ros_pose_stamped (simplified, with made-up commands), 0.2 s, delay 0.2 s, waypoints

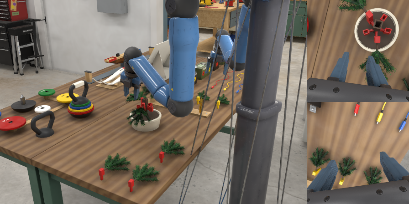R 495 -497 160, 13 1 -99, -67 -74 -9, 94. L 438 183 202, 31 -15 -94, -87 -43 -22, 40. Base. Camera -724 1010 763, 71 -59 -39, -64 -77 -1
right_pose: {position: {x: 0.4953, y: -0.4967, z: 0.1599}, orientation: {x: -0.930, y: 0.361, z: -0.061, w: 0.027}}
right_gripper: {position: 0.0940}
left_pose: {position: {x: 0.4382, y: 0.1834, z: 0.2021}, orientation: {x: -0.828, y: 0.532, z: -0.176, w: 0.021}}
left_gripper: {position: 0.0397}
base: {forward: 0.0000, left: 0.0000, turn_left: 0.000}

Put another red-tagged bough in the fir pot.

right_pose: {position: {x: 0.4957, y: -0.4957, z: 0.1612}, orientation: {x: -0.930, y: 0.361, z: -0.061, w: 0.026}}
left_pose: {position: {x: 0.4282, y: 0.2961, z: 0.1921}, orientation: {x: -0.738, y: 0.650, z: -0.122, w: 0.137}}
base: {forward: 0.0003, left: 0.0005, turn_left: 0.000}
